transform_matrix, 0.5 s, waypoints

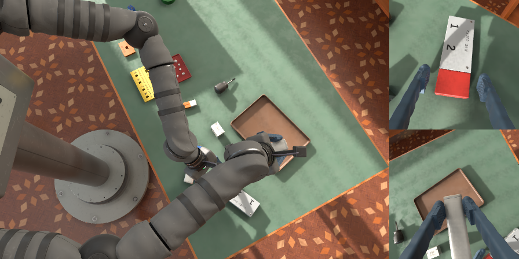R 774 68 228, 47 36 -81, 41 -90 -16, 30. L 642 -38 29, 57 -34 -75, -51 -86 0, 82. Camera 566 -124 1055, -4 25 -97, 99 11 -1
right matrix: 0.782 0.411 0.469 0.774 0.257 -0.897 0.358 0.068 0.568 -0.160 -0.807 0.228; gripper: 0.030
left matrix: 0.645 -0.506 0.573 0.642 -0.376 -0.863 -0.339 -0.038 0.666 0.003 -0.746 0.029; gripper: 0.082

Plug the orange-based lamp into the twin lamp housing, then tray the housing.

right matrix: 0.782 0.411 0.468 0.774 0.257 -0.897 0.359 0.069 0.568 -0.160 -0.807 0.229; gripper: 0.020
left matrix: 0.643 -0.506 0.575 0.644 -0.375 -0.863 -0.339 -0.040 0.668 0.002 -0.744 0.023; gripper: 0.042
